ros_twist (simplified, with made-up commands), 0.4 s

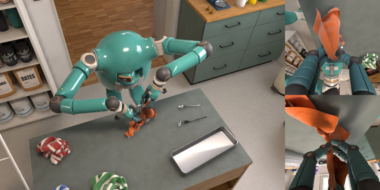R 456 -38 923, -3 59 -81, -100 -1 3, 0, tips 0 -10 148, 12 3 147, -12 4 146. L 458 -4 1019, -2 -40 -91, 100 0 -2, 0, tips 0 7 145, 12 0 147, -12 -2 148. Base. Camera 1274 -280 2101, -62 20 -76, 32 95 -1

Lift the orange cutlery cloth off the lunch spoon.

right_twist: {linear: {x: 0.000, y: -0.001, z: -0.031}, angular: {x: 0.00, y: 0.00, z: 0.00}}
right_gripper: {position: 0.000}
right_thumb: {thumb_x: 0.000, thumb_y: 0.000, thumb_z: 0.000}
right_index: {index_x: 0.000, index_y: 0.000, index_z: 0.000}
right_middle: {middle_x: 0.000, middle_y: 0.000, middle_z: 0.000}
left_twist: {linear: {x: 0.002, y: -0.006, z: -0.040}, angular: {x: 0.00, y: 0.00, z: 0.00}}
left_gripper: {position: 0.000}
left_thumb: {thumb_x: 0.000, thumb_y: 0.000, thumb_z: 0.000}
left_index: {index_x: 0.000, index_y: 0.000, index_z: 0.000}
left_middle: {middle_x: 0.000, middle_y: 0.000, middle_z: 0.000}
cmd_vel: {linear: {x: 0.000, y: 0.000}, angular: {z: 0.000}}
